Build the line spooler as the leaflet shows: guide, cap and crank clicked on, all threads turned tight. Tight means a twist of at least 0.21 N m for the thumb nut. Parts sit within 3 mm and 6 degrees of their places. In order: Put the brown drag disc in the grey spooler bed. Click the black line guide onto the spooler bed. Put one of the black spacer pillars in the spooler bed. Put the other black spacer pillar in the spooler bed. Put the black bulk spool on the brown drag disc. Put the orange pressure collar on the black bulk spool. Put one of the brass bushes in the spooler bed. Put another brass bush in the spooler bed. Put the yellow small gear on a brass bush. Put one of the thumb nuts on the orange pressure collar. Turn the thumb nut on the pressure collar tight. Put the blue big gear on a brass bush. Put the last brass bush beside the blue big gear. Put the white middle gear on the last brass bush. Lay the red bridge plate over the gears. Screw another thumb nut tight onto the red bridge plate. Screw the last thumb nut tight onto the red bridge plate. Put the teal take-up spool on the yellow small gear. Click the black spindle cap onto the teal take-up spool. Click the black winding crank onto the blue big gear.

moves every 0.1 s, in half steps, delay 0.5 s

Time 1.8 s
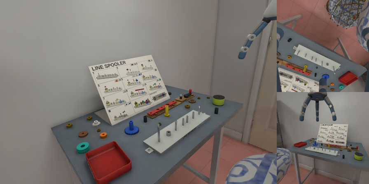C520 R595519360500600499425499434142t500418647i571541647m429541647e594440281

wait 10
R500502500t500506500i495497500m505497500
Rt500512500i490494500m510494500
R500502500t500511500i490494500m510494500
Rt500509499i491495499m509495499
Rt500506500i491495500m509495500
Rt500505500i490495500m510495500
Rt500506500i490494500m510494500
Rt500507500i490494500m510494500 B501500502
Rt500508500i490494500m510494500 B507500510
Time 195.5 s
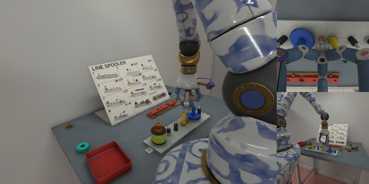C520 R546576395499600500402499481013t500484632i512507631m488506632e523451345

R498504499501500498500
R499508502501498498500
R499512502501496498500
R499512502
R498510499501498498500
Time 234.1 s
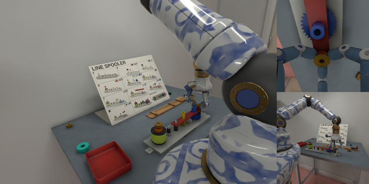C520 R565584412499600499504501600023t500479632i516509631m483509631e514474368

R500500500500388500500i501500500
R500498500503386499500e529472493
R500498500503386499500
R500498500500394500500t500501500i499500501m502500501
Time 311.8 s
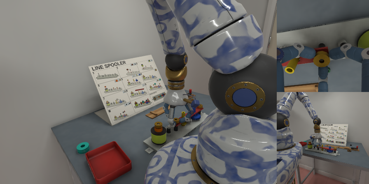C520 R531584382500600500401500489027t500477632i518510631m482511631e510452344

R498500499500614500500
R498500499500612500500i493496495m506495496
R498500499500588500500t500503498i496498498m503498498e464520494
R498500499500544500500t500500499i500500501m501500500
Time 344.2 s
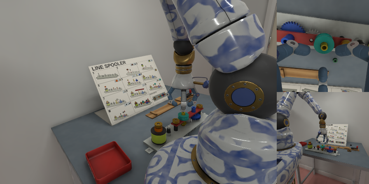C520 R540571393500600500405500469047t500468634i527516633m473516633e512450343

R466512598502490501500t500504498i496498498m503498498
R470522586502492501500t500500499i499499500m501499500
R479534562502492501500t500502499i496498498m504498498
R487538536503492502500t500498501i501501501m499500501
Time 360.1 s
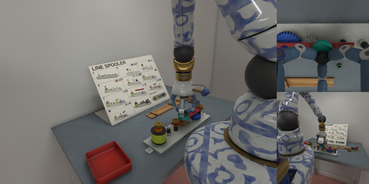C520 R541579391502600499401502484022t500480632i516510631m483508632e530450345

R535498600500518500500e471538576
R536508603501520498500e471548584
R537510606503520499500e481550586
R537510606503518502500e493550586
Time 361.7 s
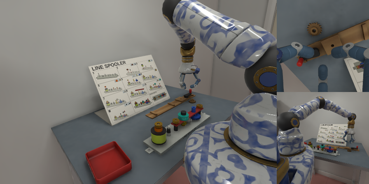C520 R565576460501600498404501528034t500475633i521512632m479512632e533481390

hold
R496514502
R494532503
R495544502502500501500
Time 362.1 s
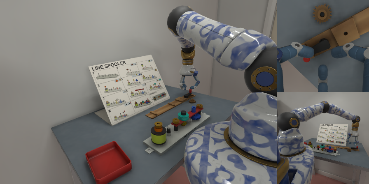C520 R568581469500600499406501534034t500475633i521512632m479512632e538490398

R497546501
R500542500
R500534500
R500518500
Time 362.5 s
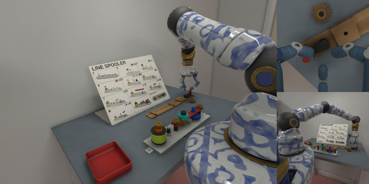C520 R567583469500600500406500534034t500475633i521512632m479512632e538491398

hold
hold
R500502500t500502500
Rt500504499i497498499m503498499
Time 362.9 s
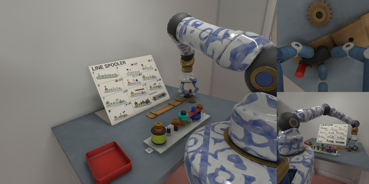C520 R567593469500600500406500534034t500475633i521512632m479512632e538495400

Rt500507497i493496497m508495496
R500502500t500510495i488493493m513493492
Rt500510495i488493493m512493492
R500500500t500507497i492495496m508495496
Ri492496496m508495496
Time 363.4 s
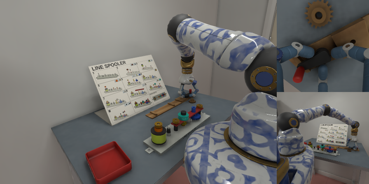C520 R567594469500600500406499534033t500476633i521512632m479512632e538496401

Rt500507497
Ri491495495m509494495
Rt500507496
R501496498i491495494m510493494
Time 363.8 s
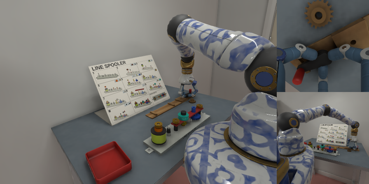C520 R567594469500600500406500534021t500481630i516509630m484510630e538496401

R499480493i490494494
R496464482i490494493m510493493e483472481
R491454456t500508495
R487456429
R487460410
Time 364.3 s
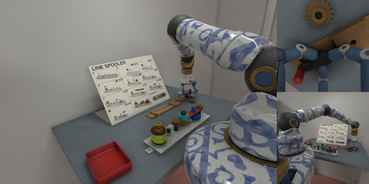C520 R567594469500600500406500534021t500481631i516509630m484510630e538496401

R485466404e467432436
R482468402e469436432
R483468401e478438430
R484470402e483440428
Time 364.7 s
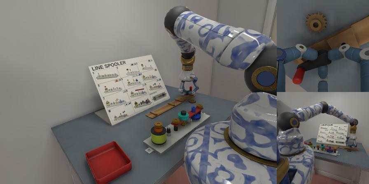C520 R565587463500600501406499534021t500481631i516509630m484510631e535490397

R484470402
R484470402
R483472401
R483478403e502454419
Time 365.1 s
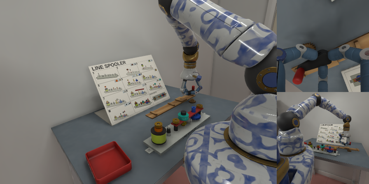C520 R562579443500600502406499534021t500482631i516509630m484510631e529475383

R485484409e506462425
R488500431e505476450
R493514455
R497514477
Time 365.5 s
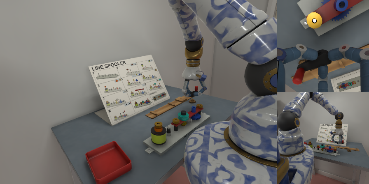C520 R559573422500600502406499534021t500482631i515509630m484510631e527461367

hold
hold
hold
R501506503
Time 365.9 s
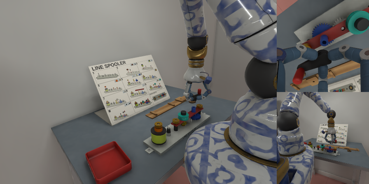C520 R556571406500600501406499534021t500482631i515509630m484510631e529453352

R501514503
R501518503500498500500
R500518500
R500514500
R500508500
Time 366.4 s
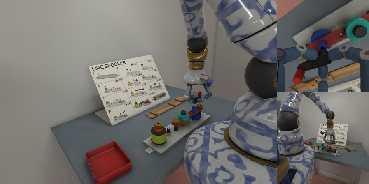C520 R556573403500600500406500534021t500482631i515509630m484510631e529453351

R500504500
hold
hold
hold
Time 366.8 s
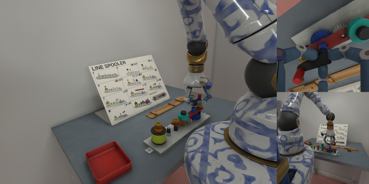C520 R556576404500600500406500534021t500482631i515509630m484510631e529454354

R500500500
R499502497500498500500
Rt500507496i490495494
R501502498
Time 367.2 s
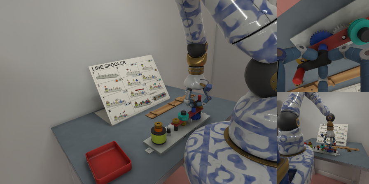C520 R556577404500600500406500534021t500482631i515509630m484510631e528454355

R500504500
R500506500
R500504500
R500504500
hold
R500504500
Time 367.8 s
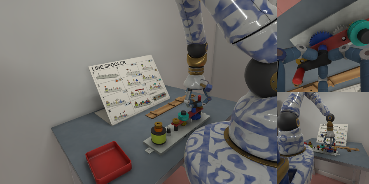C520 R556578403500600500405500533021t500482631i515509630m483510631e529454356

hold
hold
hold
R500504500t500512493i484492489m516489488
